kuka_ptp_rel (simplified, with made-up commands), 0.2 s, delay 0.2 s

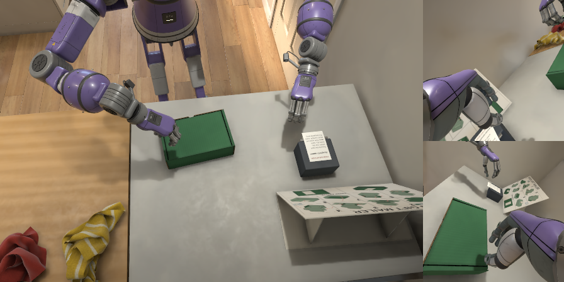R joints 85 46 -57 102 83 -68 -18, 511 -106 177, 0 0 -100, 41 91 0, 25, tips 15 27 125, 21 67 125, 4 67 126, -13 67 121. L joints 64 82 -57 105 112 -12 -42, 538 322 166, 45 -18 -88, -73 50 -47, 26, tips 15 -26 124, 21 -67 125, 4 -68 125, -12 -68 122. Torso joints 446. Base. Camera 991 -73 1030, -44 11 -89, 25 97 -1

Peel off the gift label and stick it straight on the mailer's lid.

R: PTP_REL {A1 0.03, A2 -0.03, A3 -0.02, A4 0.08, A5 -0.07, A6 -0.02, A7 0.12}
R: GRIP(25.3)
L: PTP_REL {A1 -18.03, A2 -0.31, A3 17.81, A4 -0.06, A5 7.70, A6 1.76, A7 -7.70}
L: GRIP(26.3)
